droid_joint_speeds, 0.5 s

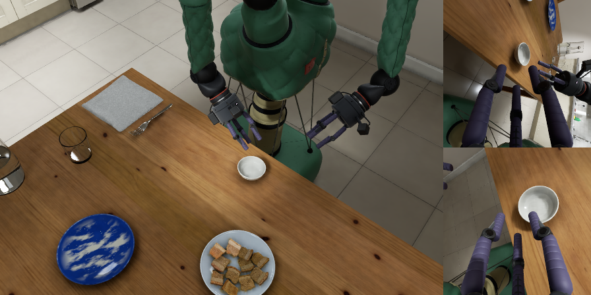R joints 86 3 39 120 97 47 -10, 234 -462 82, 74 0 -67, 6 -100 7, 43. L joints -33 67 10 83 71 43 140, 385 -360 121, -33 -79 -52, -7 -53 84, 40. Torso joints 210. Camera 672 -1105 1000, -41 48 -78, 76 65 0

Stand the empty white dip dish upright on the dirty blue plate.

[-0.11, 0.15, 0.04, -0.10, 0.19, -0.02, -0.12, 0.78, 0.00, 0.00, 0.00, 0.00, 0.00, 0.00, 0.00, 0.61, 0.000]
